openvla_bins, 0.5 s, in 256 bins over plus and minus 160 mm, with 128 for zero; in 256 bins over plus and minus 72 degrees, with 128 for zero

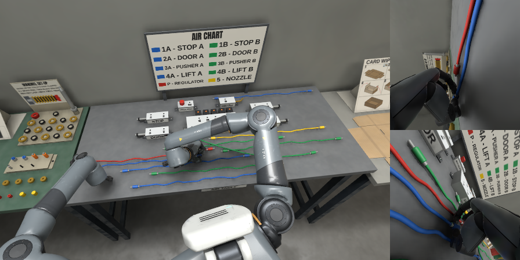R 27 125 996, 52 52 68, 13 -83 54, 0, tips 15 34 107, 25 56 109, 6 46 63, -14 43 56. L -553 183 966, -74 48 47, 25 85 -47, 1, tips 17 -34 108, 25 -57 109, 6 -45 63, -14 -43 56. Base. Camera 854, -3 -64 -77

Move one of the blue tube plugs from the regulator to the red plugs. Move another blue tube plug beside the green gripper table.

128 128 128 128 128 128 32 127 114 133 129 143 132 128 127 136 128 126 135 128 128 128 128 128 128 16 124 145 136 129 113 136 128 128 128 128 128 128 128 128 128
